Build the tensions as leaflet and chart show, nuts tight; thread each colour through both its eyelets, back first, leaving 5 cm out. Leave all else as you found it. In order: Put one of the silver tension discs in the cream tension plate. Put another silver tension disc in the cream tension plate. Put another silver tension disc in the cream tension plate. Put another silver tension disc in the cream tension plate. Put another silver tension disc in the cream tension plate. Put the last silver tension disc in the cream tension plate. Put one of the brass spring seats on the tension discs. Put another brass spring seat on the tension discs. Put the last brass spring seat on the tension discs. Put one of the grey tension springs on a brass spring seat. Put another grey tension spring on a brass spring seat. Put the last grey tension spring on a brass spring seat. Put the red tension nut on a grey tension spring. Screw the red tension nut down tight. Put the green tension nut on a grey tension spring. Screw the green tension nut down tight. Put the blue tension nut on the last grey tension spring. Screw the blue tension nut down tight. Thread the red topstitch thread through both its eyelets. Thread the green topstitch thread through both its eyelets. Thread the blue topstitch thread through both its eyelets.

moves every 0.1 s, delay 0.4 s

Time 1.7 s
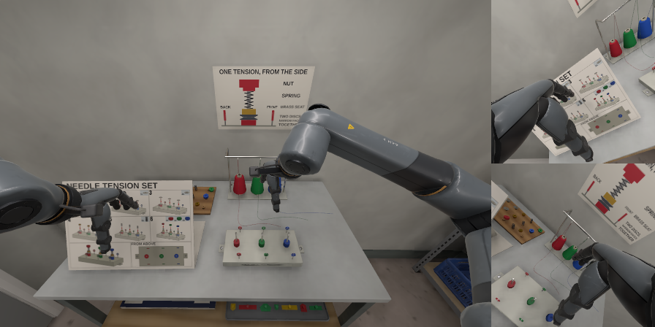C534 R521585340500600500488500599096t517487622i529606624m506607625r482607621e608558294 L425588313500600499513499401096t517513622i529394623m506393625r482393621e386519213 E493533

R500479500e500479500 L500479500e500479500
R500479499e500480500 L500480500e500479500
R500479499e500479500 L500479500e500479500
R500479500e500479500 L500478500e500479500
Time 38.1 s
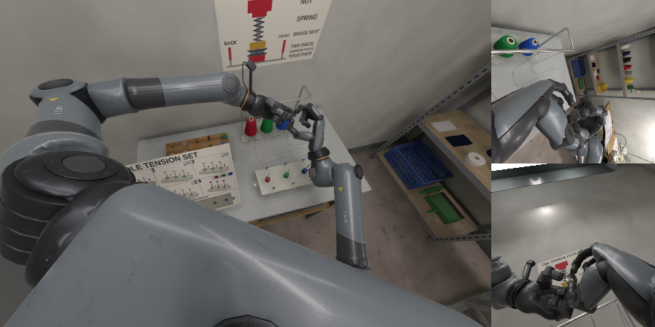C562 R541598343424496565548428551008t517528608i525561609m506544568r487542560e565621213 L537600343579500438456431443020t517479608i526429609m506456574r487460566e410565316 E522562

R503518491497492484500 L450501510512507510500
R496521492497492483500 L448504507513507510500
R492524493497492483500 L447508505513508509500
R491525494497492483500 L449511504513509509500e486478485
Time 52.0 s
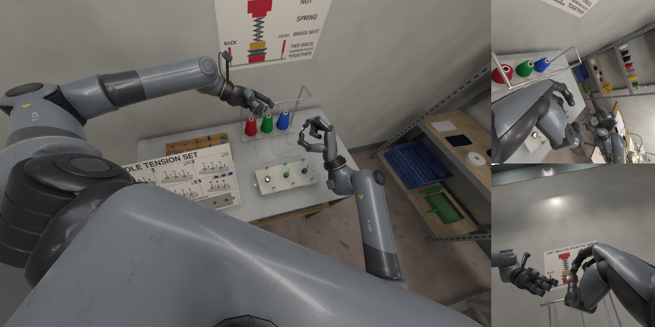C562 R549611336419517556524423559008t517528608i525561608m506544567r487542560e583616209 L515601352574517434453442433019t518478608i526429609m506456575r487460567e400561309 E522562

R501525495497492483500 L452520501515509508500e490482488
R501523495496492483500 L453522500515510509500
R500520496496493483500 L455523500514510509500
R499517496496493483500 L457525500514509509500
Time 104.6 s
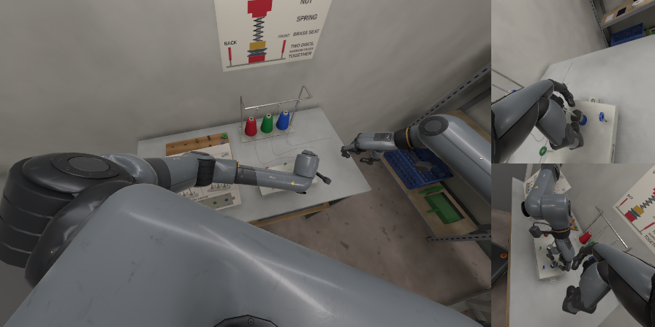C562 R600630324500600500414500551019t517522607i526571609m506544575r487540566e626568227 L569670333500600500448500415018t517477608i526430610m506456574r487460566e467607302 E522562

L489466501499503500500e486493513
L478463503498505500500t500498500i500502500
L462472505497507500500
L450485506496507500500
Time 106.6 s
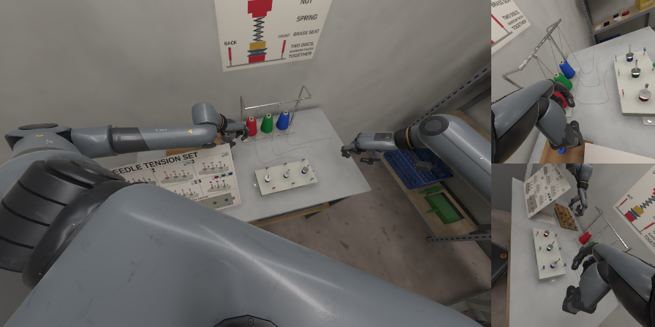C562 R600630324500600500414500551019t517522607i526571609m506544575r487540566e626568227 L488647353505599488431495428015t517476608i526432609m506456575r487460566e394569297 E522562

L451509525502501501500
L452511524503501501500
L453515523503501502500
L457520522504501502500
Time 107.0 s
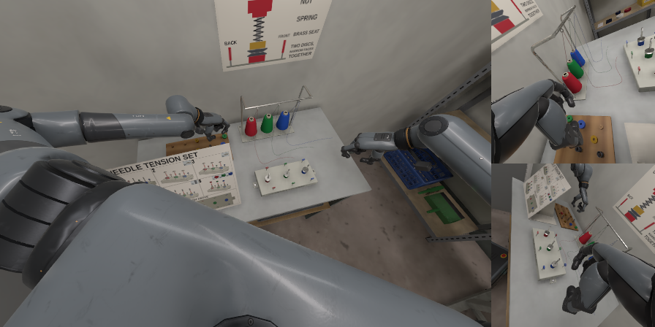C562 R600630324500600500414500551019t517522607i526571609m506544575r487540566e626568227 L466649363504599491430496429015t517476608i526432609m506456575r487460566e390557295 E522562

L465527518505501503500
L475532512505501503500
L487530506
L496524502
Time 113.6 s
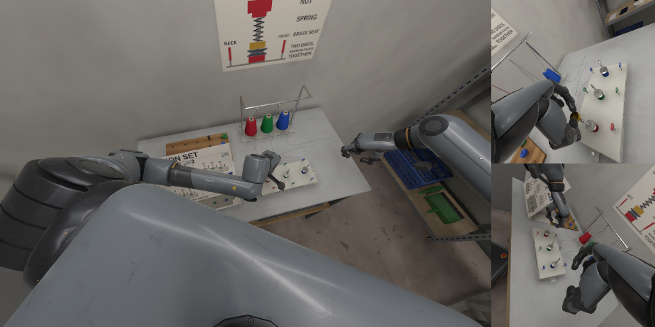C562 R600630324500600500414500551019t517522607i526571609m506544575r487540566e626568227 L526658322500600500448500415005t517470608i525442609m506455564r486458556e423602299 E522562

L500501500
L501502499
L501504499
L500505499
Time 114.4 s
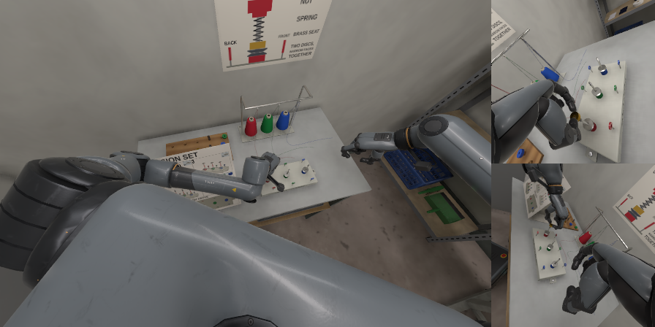C562 R600630324500600500414500551019t517522607i526571609m506544575r487540566e626568227 L526660322500600500448500415005t517470608i525442609m506455564r486458556e423603298 E522562

L500502500
hold
hold
hold
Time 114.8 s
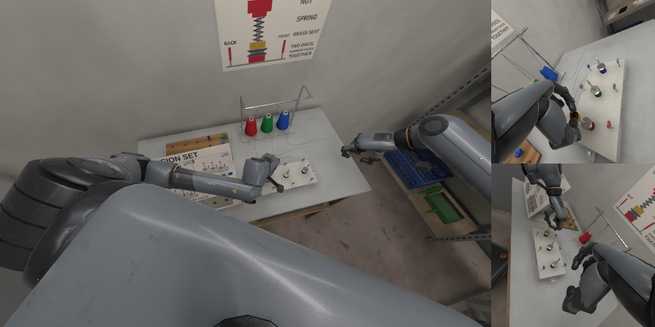C562 R600630324500600500414500551019t517522607i526571609m506544575r487540566e626568227 L526662322500600500448500415005t517470608i525442609m506455564r486458556e423603298 E522562

L500511500
L500522500
L500522500
L499516500t502494497i500505497
L499509500t501498499i500502499
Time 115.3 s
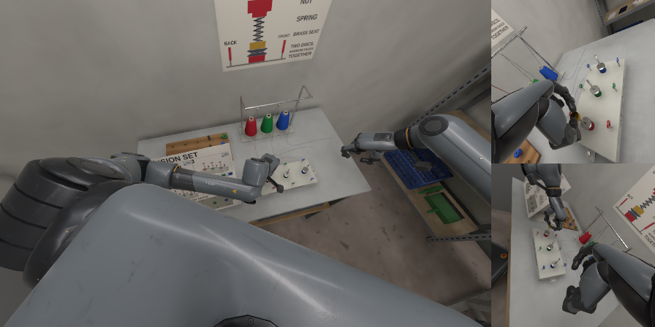C562 R600630324500600500414500551019t517522607i526571609m506544575r487540566e626568227 L526662322500600500448500415005t517470608i525442609m506455564r486458556e423604297 E522562

Lt500501500i500499500
Lt500502500i500498500
Li500497500
Lt500505500i501493500m500501503r500501502
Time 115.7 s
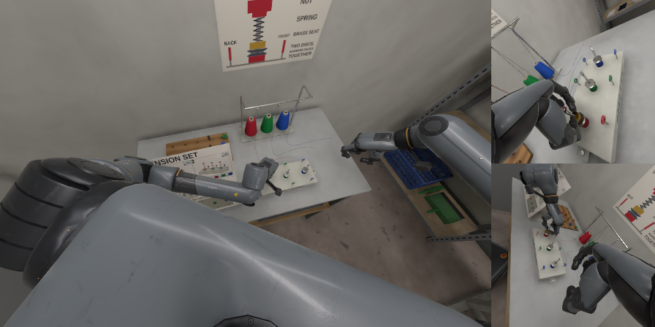C562 R600630324500600500414500551019t517522607i526571609m506544575r487540566e626568227 L526671322500600500448500415005t517470608i525442609m506455564r486458556e424605295 E522562

Li501493500m500501506r500501505
Lt500502500m500502507r500502508
Lm500500507
Lm500500505r500501505
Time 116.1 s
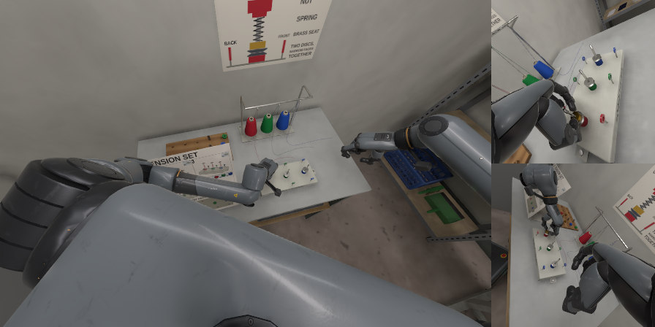C562 R600630324500600500414500551019t517522607i526571609m506544575r487540566e626568227 L526671322500600500448500415008t517472608i525440609m506455564r486458556e424605295 E522562

L500498500r500500503
L500489500m500500502e499496505
L500480500e497494507
L500475500e497494506
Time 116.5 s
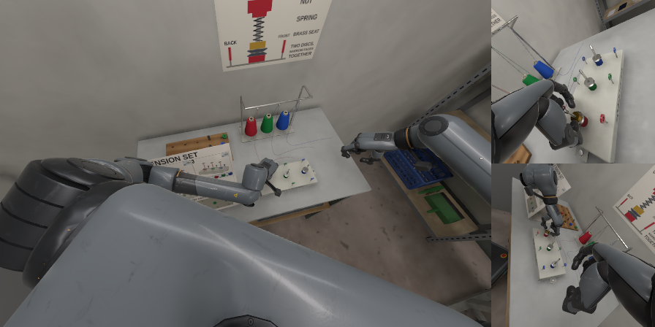C562 R600630324500600500414500551019t517522607i526571609m506544575r487540566e626568227 L526671322500600500448500415013t517475608i526433609m506457572r487460564e424605295 E522562

L499473500e497495506
L499470503499500501500e498493509
L496470508497500502500e497489512
L487474523494501503500
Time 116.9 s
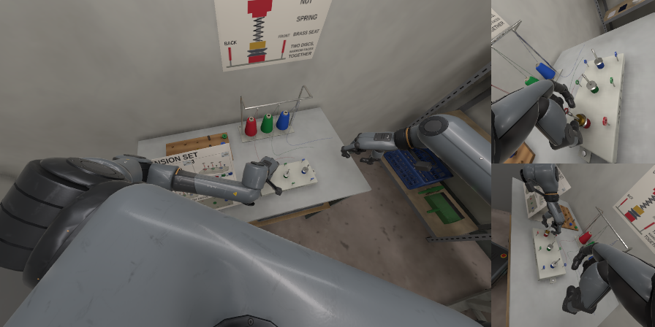C562 R600630324500600500414500551019t517522607i526571609m506544575r487540566e626568227 L526665322500600500448500415013t517475608i526433609m506456575r487460566e423603297 E522562

L476483536492503504500t500501500i500499500
L467492540492505503500
L462499539492506502500
L457502535493506501500
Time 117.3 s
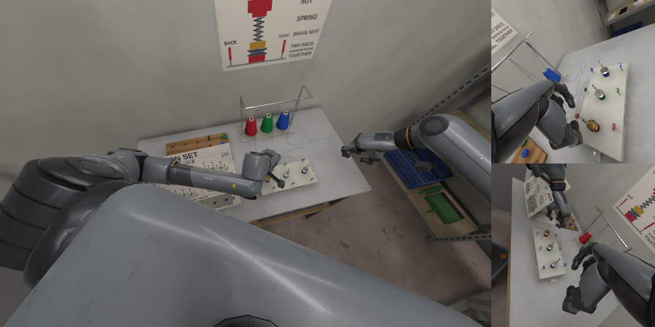C562 R600630324500600500414500551019t517522607i526571609m506544575r487540566e626568227 L525652325498600497448497415013t517475608i526433609m506456575r487460566e421598302 E522562

L454503530494506500500
L451503526495507500500e472462498
L450502523496507500500
L449502519497507499500
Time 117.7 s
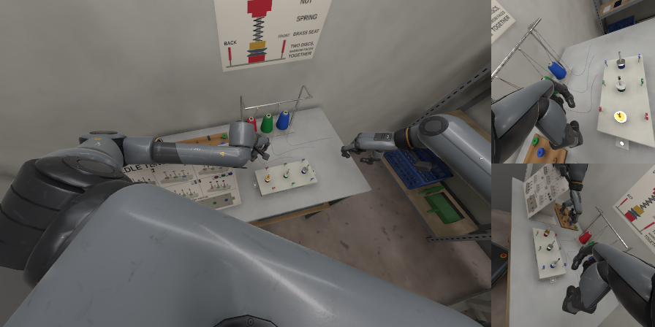C562 R600630324500600500414500551019t517522607i526571609m506544575r487540566e626568227 L510650341494599485442484420014t517475608i526432609m506456575r487460566e410585305 E522562

L448502516498507498500
L447501514500506498500
L446501513501505498500
L447502512502505498500
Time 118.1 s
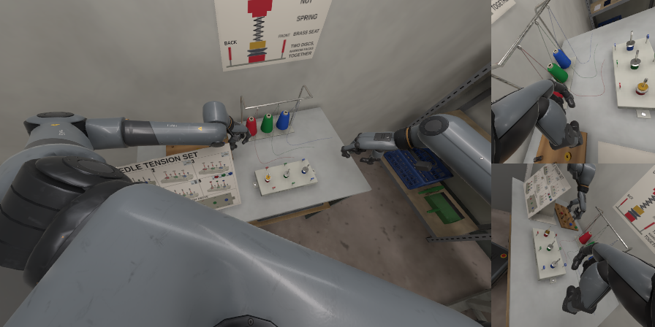C562 R600630324500600500414500551019t517522607i526571609m506544575r487540566e626568227 L488651352492597479434479428014t517475608i526432609m506456575r487460566e398569304 E522562

L447505512504505498500
L448510512507505497500
L451517511509504497500
L463527508511502497500
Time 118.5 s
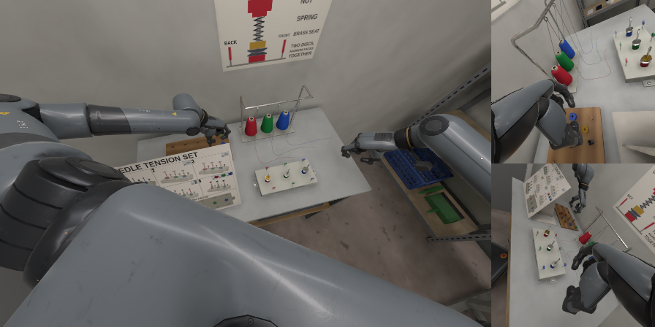C562 R600630324500600500414500551019t517522607i526571609m506544575r487540566e626568227 L465651358494598480427482434014t517475608i526432609m506456575r487460566e392555299 E522562

L476534505511501497500
L489532502507501498500
L497524501
L500513500
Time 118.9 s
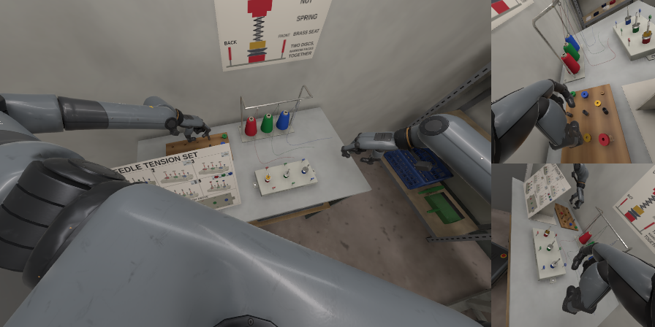C562 R600630324500600500414500551019t517522607i526571609m506544575r487540566e626568227 L444657363497600492423493437014t517475608i526432609m506456575r487460566e389551295 E522562

L500504500
hold
hold
L501509499500499500500
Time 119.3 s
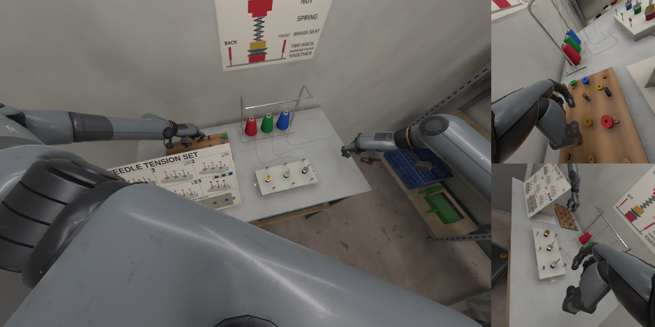C562 R600630324500600500414500551019t517522607i526571609m506544575r487540566e626568227 L440669364500600501422500438014t517475608i526432609m506456575r487460566e390558295 E522562

L502518499
L501521499499499500500
L501520499
L501516499e505511503
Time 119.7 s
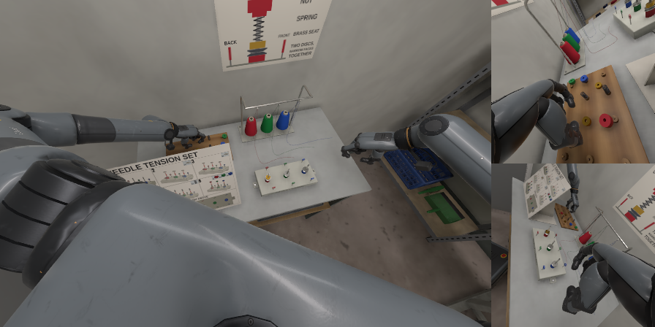C562 R600630324500600500414500551019t517522607i526571609m506544575r487540566e626568227 L440670364500600501422500437014t517475608i526432609m506456575r487460566e390560295 E522562

L500511500e504506503
hold
hold
L500500500
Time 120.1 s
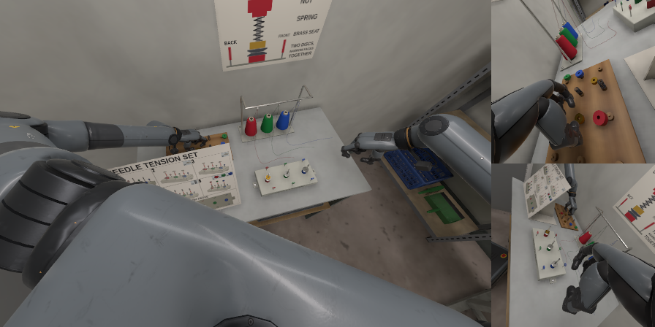C562 R600630324500600500414500551019t517522607i526571609m506544575r487540566e626568227 L441679363500600500423500437014t517475608i526432609m506456575r487460566e392566296 E522562

Lt501497500i500503500
Lt500494500i499505500
Li499505500
Lt500497499i500505499
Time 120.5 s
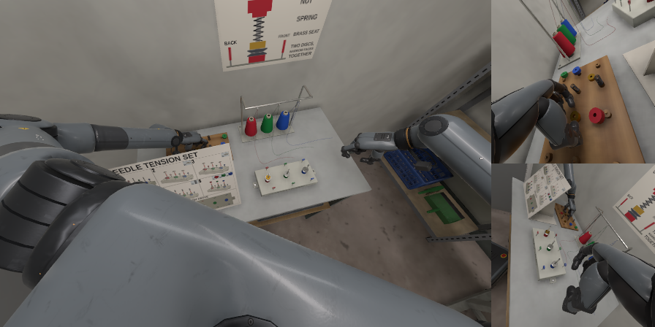C562 R600630324500600500414500551019t517522607i526571609m506544575r487540566e626568227 L440681364500600500423500436014t517475608i526432609m506456575r487460566e393567296 E522562

Li499505499
Lt500499500i499505500
Lt500498500i500505500
Lt500501500i500500499
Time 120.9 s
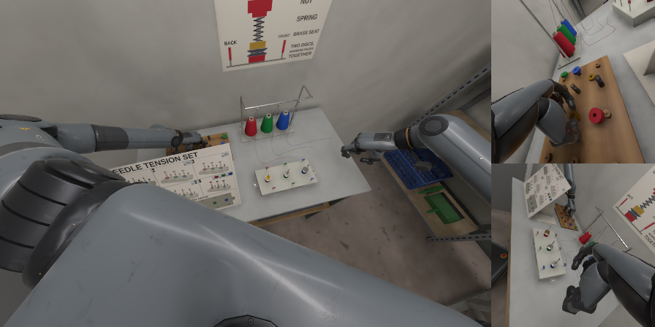C562 R600630324500600500414500551019t517522607i526571609m506544575r487540566e626568227 L441681364500600500423500436006t517470608i525438609m506456575r487460566e393567296 E522562

Lt501499498i500502498m500500499r500500499
Lt501497498i500502498m500500497r500500497
Lt501495498i500504499
Li500505498m500500497r500500497
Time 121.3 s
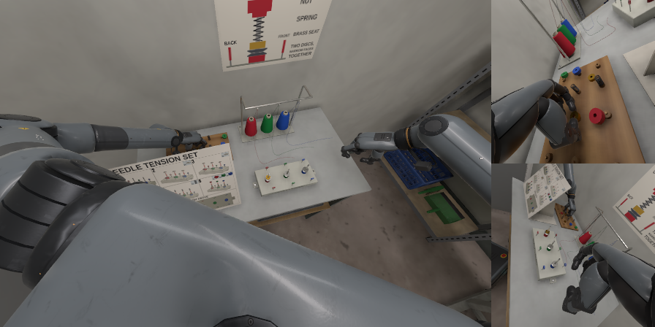C562 R600630324500600500414500551019t517522607i526571609m506544575r487540566e626568227 L440681364500600500423500436005t517470608i525441609m506456575r487460566e393567296 E522562

Lt501494498i500506498m500500497r500500497
Lt501493498m500500497
Lm500500497r500500497
L499499500m500500497r500500497
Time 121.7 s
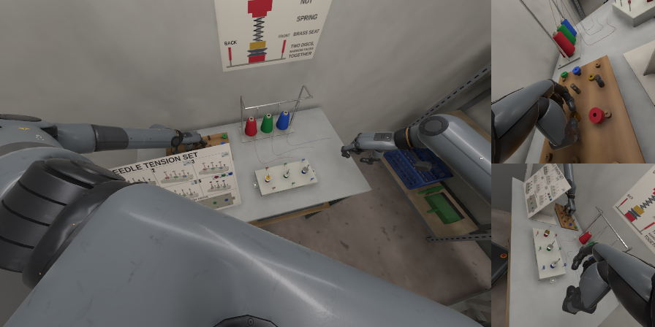C562 R600630324500600500414500551019t517522607i526571609m506544575r487540566e626568227 L441681364500600500423500436005t517470607i525441609m506456572r487460563e393567296 E522562

L499493500
L500485500i499507496m500500497r500499498
L502478500499500500500
L505472499498499500500
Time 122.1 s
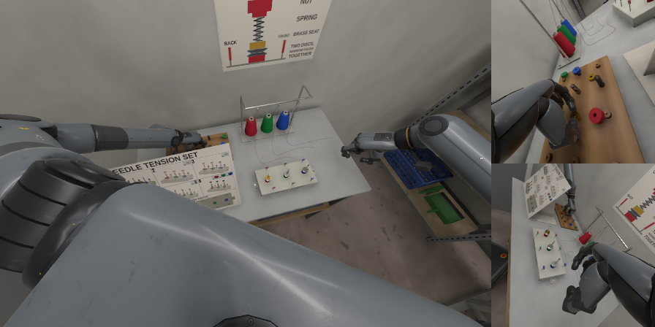C562 R600630324500600500414500551019t517522607i526571609m506544575r487540566e626568227 L440680364500600500423500436004t517470608i525441609m506456568r487460560e393567296 E522562

L514465498497497500500m500499498r500499498
L524460496495496500500
L535462495495496499500
L543469494495496499500
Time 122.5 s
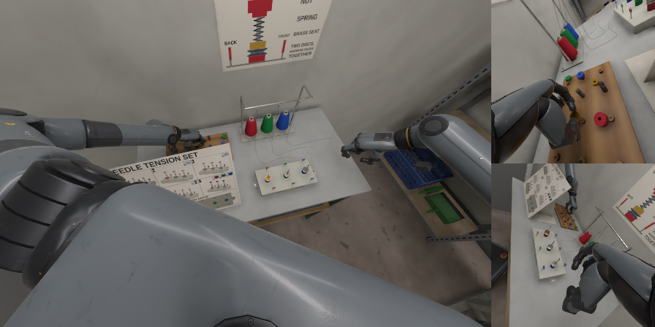C562 R600630324500600500414500551019t517522607i526571609m506544575r487540566e626568227 L441672364500600498423499436004t517470608i525441609m506456565r487459558e391560295 E522562

L547477493495496499500
L549482492495495498500
L550487490496495498500
L551490489497496498500
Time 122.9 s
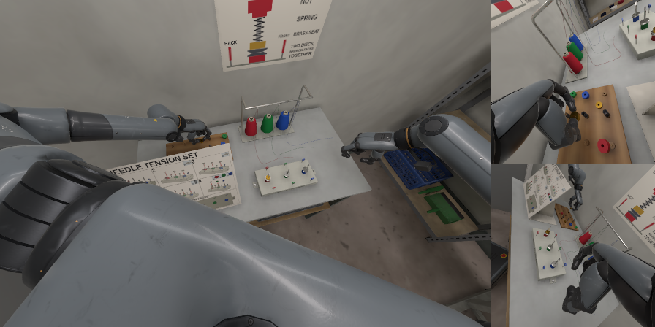C562 R600630324500600500414500551019t517522607i526571609m506544575r487540566e626568227 L455656362501600491427495432005t517470608i525441609m506455564r487458556e389555294 E522562

L552493487498496498500
L552494485499496499500
L550496483500495499500
L550497480501495499500
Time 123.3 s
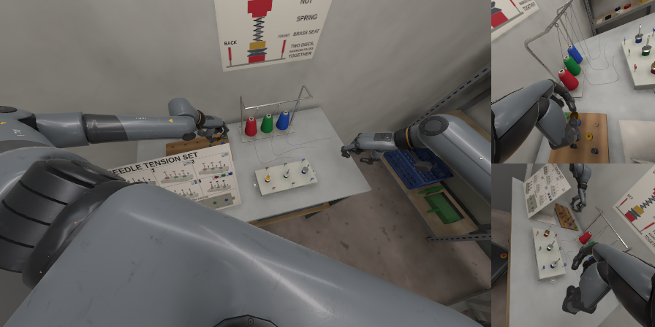C562 R600630324500600500414500551019t517522607i526571609m506544575r487540566e626568227 L477650357504599485432492427005t517470608i525441609m506455564r487458556e393565297 E522562

L549497478501496499500
L548496477502496500500e529531506
L548496476503497501500
L548496476504497501500
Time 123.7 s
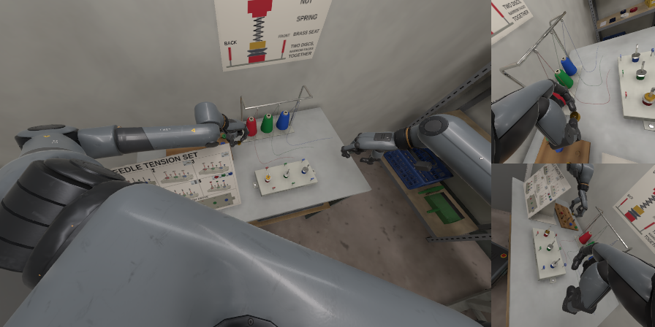C562 R600630324500600500414500551019t517522607i526571609m506544575r487540566e626568227 L500648350506599485437492423005t517470608i525441609m506455564r487458556e401581299 E522562

L549498476504497501500
L549499476504497502500
L549503476505496502500e549522504
L547509477505496502500
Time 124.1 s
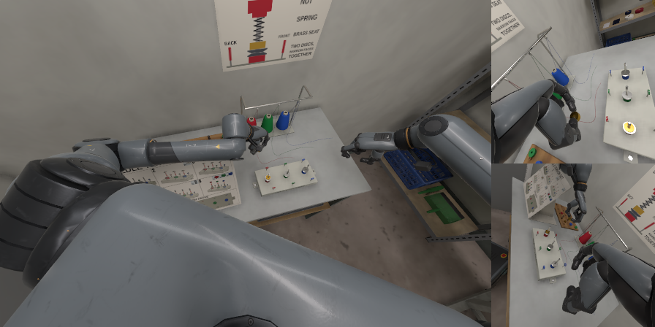C562 R600630324500600500414500551019t517522607i526571609m506544575r487540566e626568227 L521647340506599489441495419005t517470608i525442609m506455564r487458556e416595302 E522562

L536517483504497503500
L523523489504497503500
L510522494
L502517498
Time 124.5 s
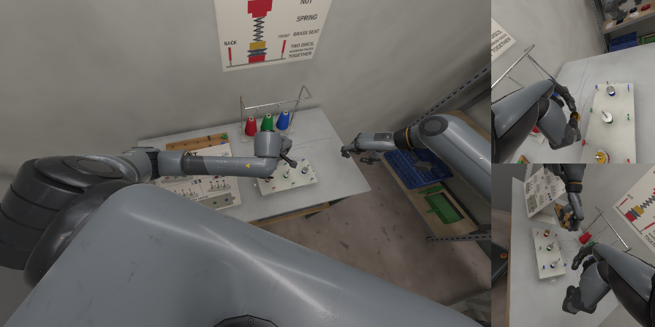C562 R600630324500600500414500551019t517522607i526571609m506544575r487540566e626568227 L542648330503600496446499416005t517470608i525442609m506455564r487458556e437605303 E522562

L499510500
hold
hold
hold
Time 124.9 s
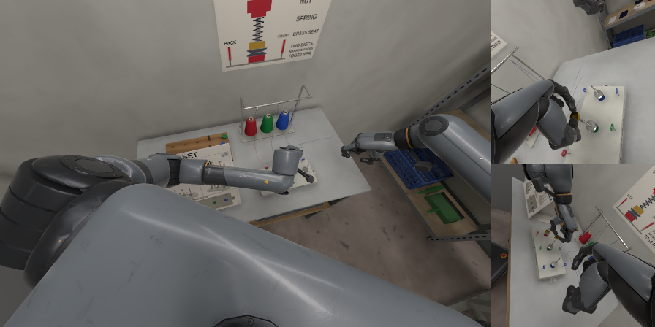C562 R600630324500600500414500551019t517522607i526571609m506544575r487540566e626568227 L548657327500600500448500414005t517470608i525442609m506455564r487458556e444609300 E522562

hold
L500501500
L500502500
L500505500
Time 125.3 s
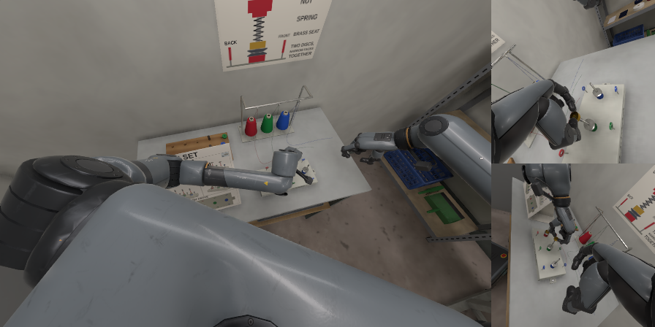C562 R600630324500600500414500551019t517522607i526571609m506544575r487540566e626568227 L548658327500600500448500415005t517470608i525442609m506455564r487458556e444609300 E522562

L500507500
L500506499
L500504499
L500504500
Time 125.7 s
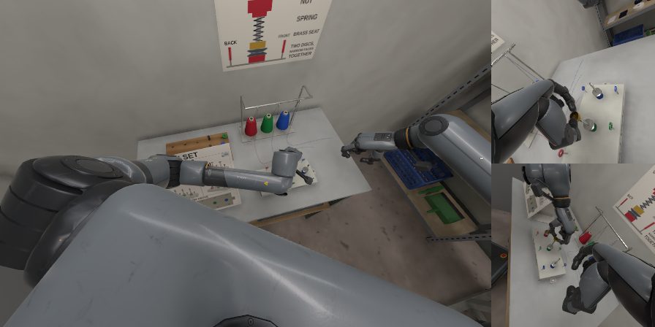C562 R600630324500600500414500551019t517522607i526571609m506544575r487540566e626568227 L548659327500600500448500415005t517470608i525442609m506455564r487458556e445609300 E522562

L500504500
hold
hold
hold
